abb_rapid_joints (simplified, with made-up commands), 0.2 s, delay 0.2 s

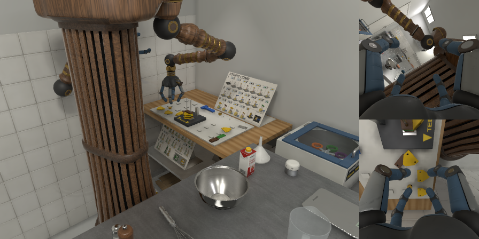R joints 27 69 -113 112 62 -79 -22, 482 9 990, -1 -1 -100, -41 91 0, 67, tips 0 -43 178, 43 0 179, 0 43 179, -43 0 179. L joints -48 -36 51 141 136 -82 130, 258 94 1388, -25 -92 30, 38 19 90, 138, tips 0 79 179, 78 0 179, 0 -79 179, -78 0 179. Torso joints 574. Base. Camera -1034 -995 1714, 76 48 -44, 52 -85 -2
T_ROB_R: MoveAbsJ [26.6,68.7,-112.6,112.2,61.7,-79.2,-21.8], v10, fine, tool0;
T_ROB_R: g_MoveTo 66.7;
T_ROB_R: Set_thumb [0.0,-43.2,178.4];
T_ROB_R: Set_index [43.0,-0.1,178.7];
T_ROB_R: Set_middle [0.3,43.1,178.8];
T_ROB_R: Set_ring [-43.3,-0.1,178.7];
T_ROB_L: MoveAbsJ [-48.4,-36.4,50.7,141.2,135.7,-82.1,130.1], v10, fine, tool0;
T_ROB_L: g_MoveTo 137.9;
T_ROB_L: Set_thumb [0.0,78.9,179.0];
T_ROB_L: Set_index [78.2,0.0,178.7];
T_ROB_L: Set_middle [0.0,-78.6,178.9];
T_ROB_L: Set_ring [-78.2,0.0,178.7];
Set_torso [573.6];
Set_base [0.0,0.0,0.0];

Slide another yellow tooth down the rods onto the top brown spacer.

T_ROB_R: MoveAbsJ [21.5,64.0,-113.3,103.6,58.3,-75.9,-22.9], v200, fine, tool0;
T_ROB_R: g_MoveTo 66.9;
T_ROB_R: Set_thumb [0.0,-43.3,178.4];
T_ROB_R: Set_index [43.6,0.3,178.7];
T_ROB_R: Set_middle [0.3,42.7,178.7];
T_ROB_R: Set_ring [-42.6,-0.1,178.7];
T_ROB_L: MoveAbsJ [-48.4,-36.4,50.6,141.2,135.6,-82.0,130.1], v10, fine, tool0;
T_ROB_L: g_MoveTo 138.2;
T_ROB_L: Set_thumb [0.0,78.6,179.0];
T_ROB_L: Set_index [78.6,0.0,178.7];
T_ROB_L: Set_middle [0.0,-78.5,178.7];
T_ROB_L: Set_ring [-78.6,0.0,178.7];
Set_base [0.0,0.1,0.0];
